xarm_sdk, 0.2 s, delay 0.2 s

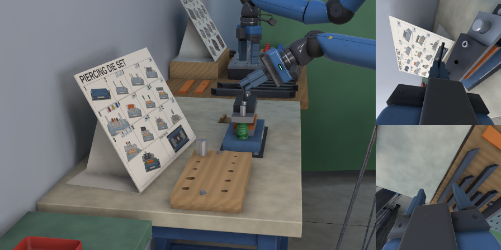R 600 -240 157, 0 0 -100, 78 -62 0, 70. L 440 230 170, 77 40 -50, -45 -23 -86, 6. Base. Camera -98 1700 513, 42 -86 -28, -90 -44 -1
right.set_servo_cartesian([599.9, -240.4, 157.0, -179.9, -0.2, 51.6])
right.set_gripper_position(633)
left.set_servo_cartesian([439.6, 229.8, 170.4, -120.2, -0.1, -62.5])
left.set_gripper_position(51)
base.move(0.0, 0.0, 0.0)

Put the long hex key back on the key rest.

right.set_servo_cartesian([600.3, -240.5, 156.7, -179.9, -0.2, 51.6])
left.set_servo_cartesian([435.5, 216.7, 186.7, -120.2, -0.1, -62.5])
left.set_gripper_position(0)
